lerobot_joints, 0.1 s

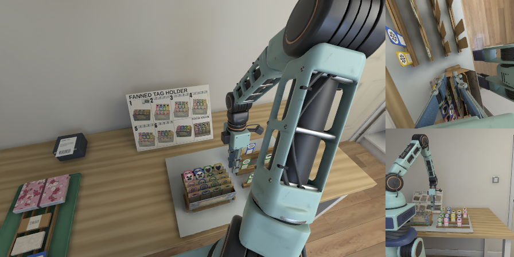R joints 40 32 22 119 -22 46 -91, 357 -152 155, -23 0 -97, -97 1 23, 20. Torso joints 443. Base. Head -15 45. Camera -2 114 782, 68 -18 -71, -26 -97 0
{"j1.pos": 39.6, "j2.pos": 32.4, "j3.pos": 21.8, "j4.pos": 118.9, "j5.pos": -22.4, "j6.pos": 45.8, "j7.pos": -91.4, "grip.pos": 14, "t1.pos": 443.4, "forward.pos": 0.0, "left.pos": 0.0, "turn_left.pos": 0.0, "pan.pos": -15.0, "tilt.pos": 45.1}

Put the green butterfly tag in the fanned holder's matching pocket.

{"j1.pos": 48.8, "j2.pos": 28.5, "j3.pos": 21.5, "j4.pos": 124.7, "j5.pos": -23.3, "j6.pos": 36.0, "j7.pos": -99.5, "grip.pos": 14, "t1.pos": 443.4, "forward.pos": 0.0, "left.pos": 0.0, "turn_left.pos": 0.0, "pan.pos": -14.9, "tilt.pos": 45.1}
